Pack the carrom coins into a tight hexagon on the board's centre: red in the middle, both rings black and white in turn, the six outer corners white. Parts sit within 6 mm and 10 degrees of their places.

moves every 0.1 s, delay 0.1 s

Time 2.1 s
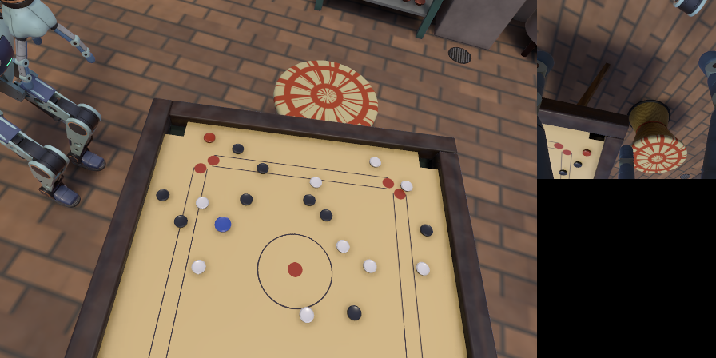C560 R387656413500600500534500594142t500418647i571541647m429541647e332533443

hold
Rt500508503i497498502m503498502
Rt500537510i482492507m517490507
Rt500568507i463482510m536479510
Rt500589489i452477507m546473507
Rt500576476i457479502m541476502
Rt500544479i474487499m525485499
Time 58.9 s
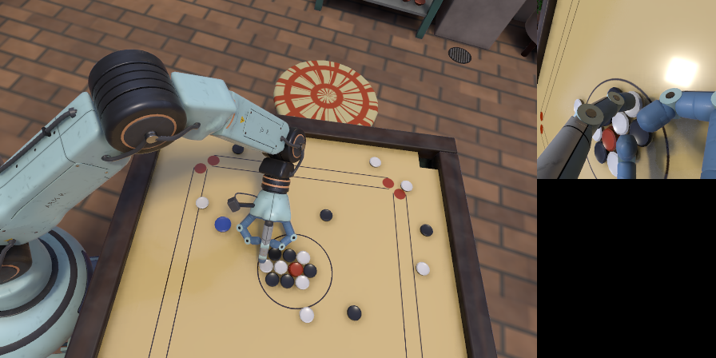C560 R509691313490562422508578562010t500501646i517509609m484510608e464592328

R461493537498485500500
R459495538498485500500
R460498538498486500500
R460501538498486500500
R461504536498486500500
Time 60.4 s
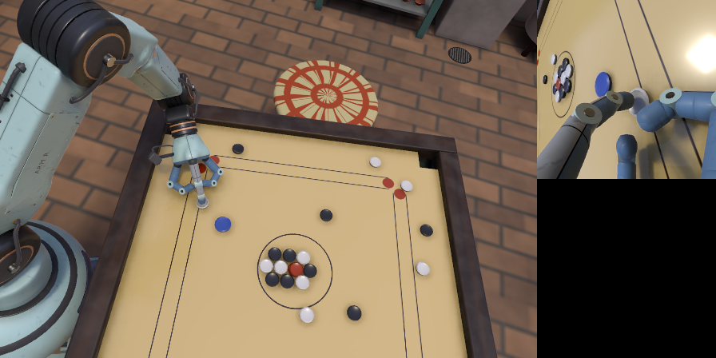C560 R474694346527557422481582554010t500500646i517509609m484510608e442585349

R505503500500498500500
R513501500500496500500
R524501499501494500500
R535501498501491500500
R544500494500488500500
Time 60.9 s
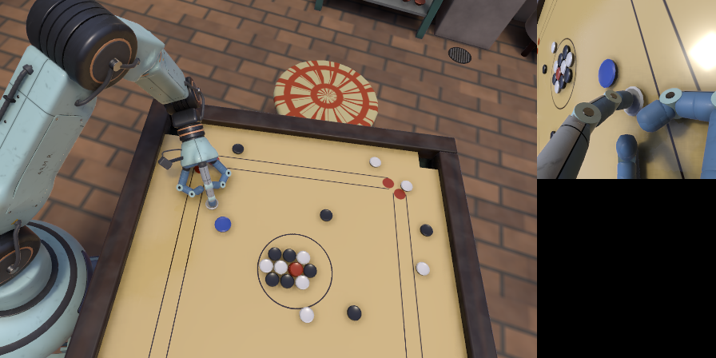C560 R482695346533557425478582553010t500499647i517509609m484510608e444586349

R549501491500486500500
R549501486500486500500t500502499
R546500483500486500500
R540500480500487500500t500503499
R536500477500488499500
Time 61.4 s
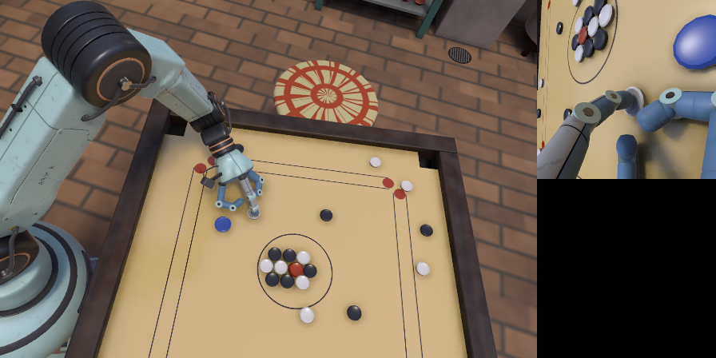C560 R507695340549557434465582546010t500499647i517509609m484510608e450586342

R529501474500489499500
R524501473500490500500
R517501473501492500500
R512501475500493500500
R506501481500495500500
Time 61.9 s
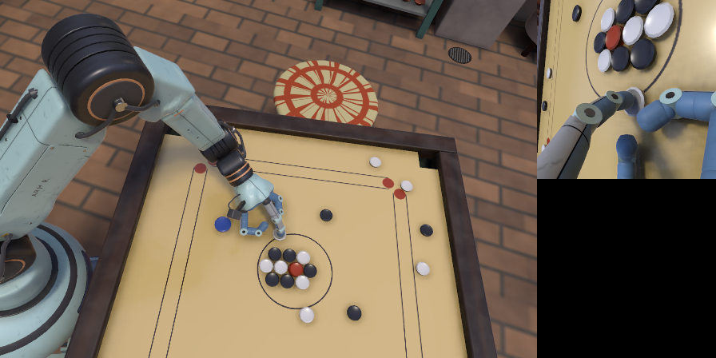C560 R521695327560557444458582539010t500500647i517509609m484510608e454583332

R503501488500497500500
R501501494500498500500
Rt500503499
hold
hold
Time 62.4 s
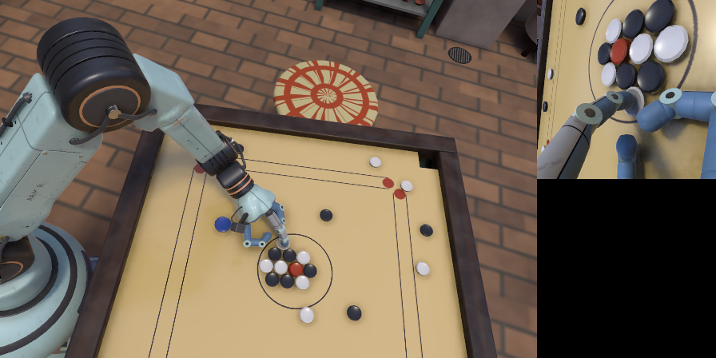C560 R522695322562557447457582537010t500500647i517509609m484510608e454582329

R500496500
R501490501
R505490504t500501499
R510492508500499500500t500498500
R520493514500498500500
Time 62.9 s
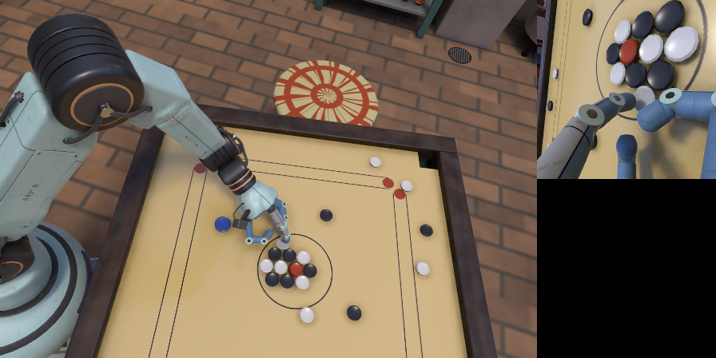C560 R524691324563557447456582537011t500502646i517509609m484510608e452580328

R529492520500497500500t500498501
R534494524500497500500
R536497525500497499500
R534500523500496499500
R530503520
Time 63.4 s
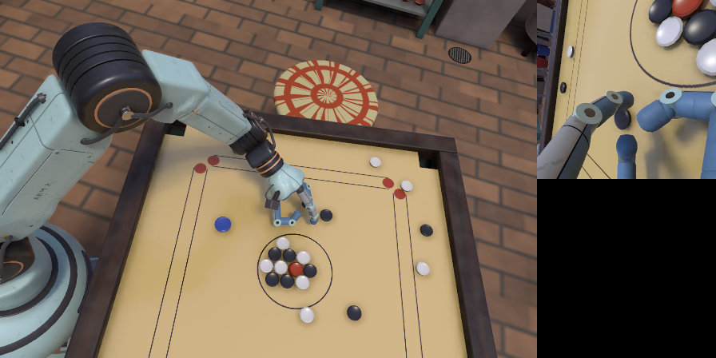C560 R540689335565557450455582535010t500500647i517509609m484510608e456585331

R522503515500498500500
R513503510501498500500
R506501504
hold
hold
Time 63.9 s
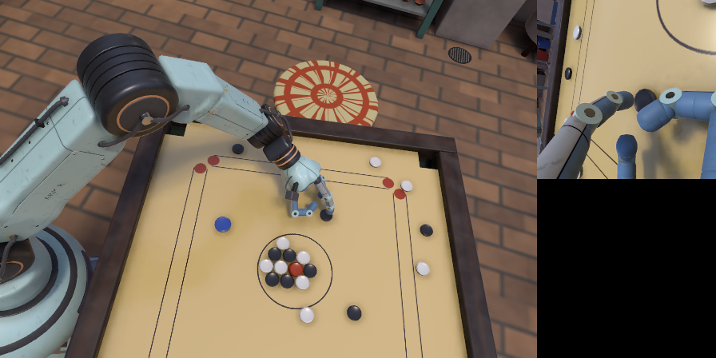C560 R549690341566558452454582534010t500500647i517509609m484510608e460591334

hold
R499508500
R499515500
R500513500
R501507499
R501503495500499500500
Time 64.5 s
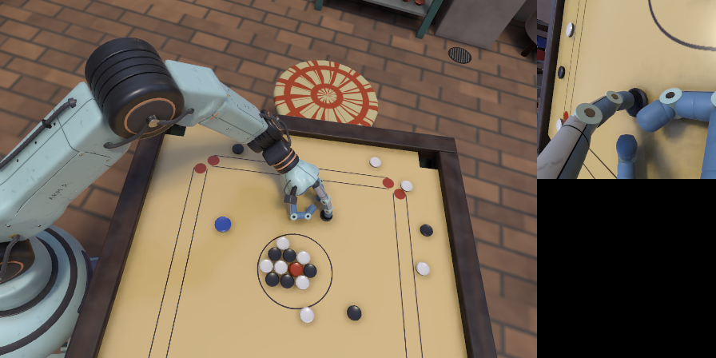C560 R549694341567558453454582534010t500500647i517509609m484510608e462593335

R502501489
R504501480500498501500
R505501474501498502500
R501500471502498503500t500501499
R496500471502498503500t500502499
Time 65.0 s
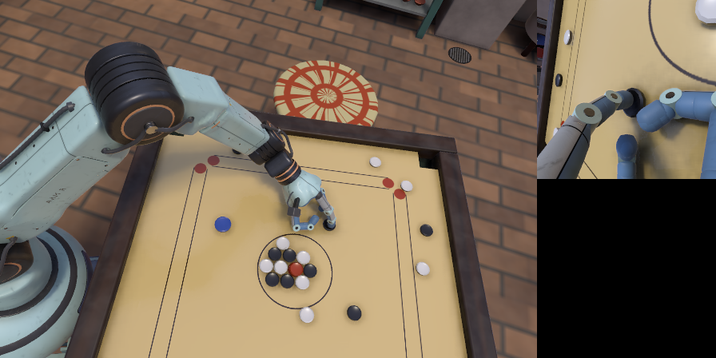C560 R550695332567559455451581534010t500499647i517509609m484510608e462590329

R490500470502497502500
R486500469501497502500
R485500472500498501500
R486501477500498500500t500502499
R490501485
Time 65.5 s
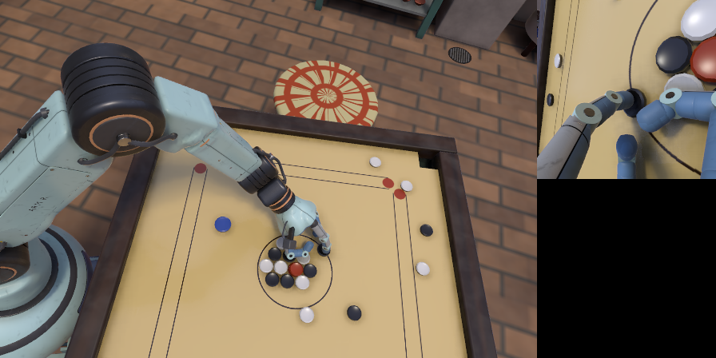C560 R544695317567562459447579533010t500500647i517509609m484510608e459583320

R494501491
R498501496
hold
Rt500502499
hold
R500500500
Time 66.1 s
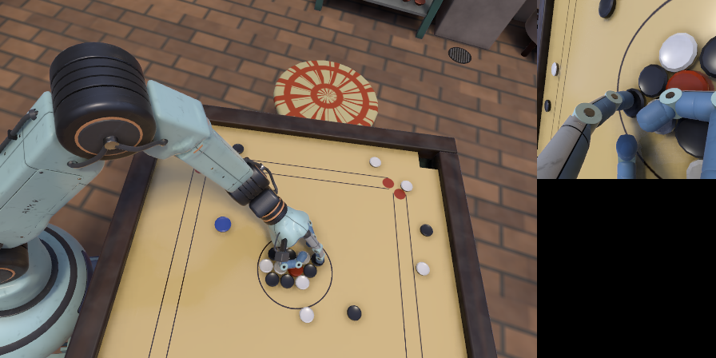C560 R542695313568562460447579532010t500500647i517509609m484510608e458582319

R500495500
R502490501
R508490503500499500500
R516494505500498500500t500499500
R530495508500497501500
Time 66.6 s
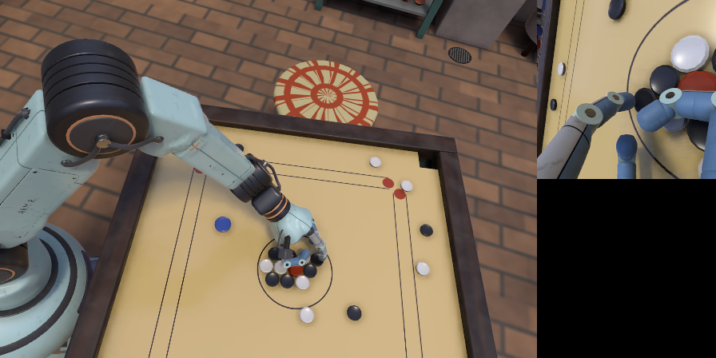C560 R544692314568562461447578532011t500501646i517509609m484510608e457581319

R541494511500495501500t500499501
R547494513501494500500
R549494513501495500500
R549495513500495500500
R550497514500494500500
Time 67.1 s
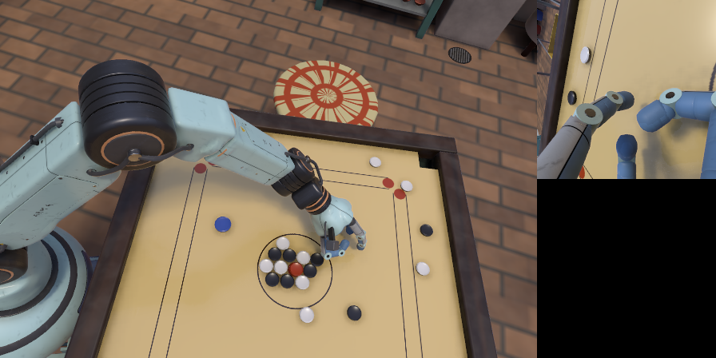C560 R567689320570563467443577528010t500500647i517509609m484510608e463588319

R550499514500494500500
R551499514500494500500
R550501514501494500500
R549502513501494500500
R547503513500494499500
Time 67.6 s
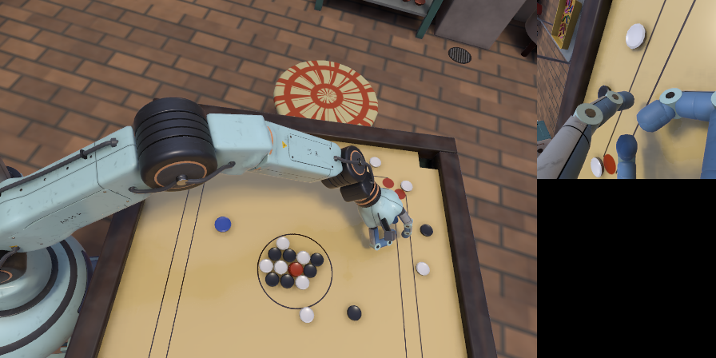C560 R594689328572565474439576522010t500500647i517509609m484510608e475604321

R544503512500495499500
R533503509500496500500
R521502506
R510501503500498499500
hold
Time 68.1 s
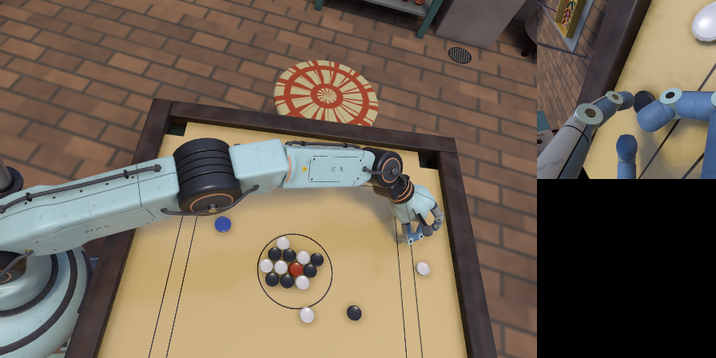C560 R611690333573565479438576518010t500500647i517509609m484510608e484629323

hold
R501500500
hold
hold
R500508500
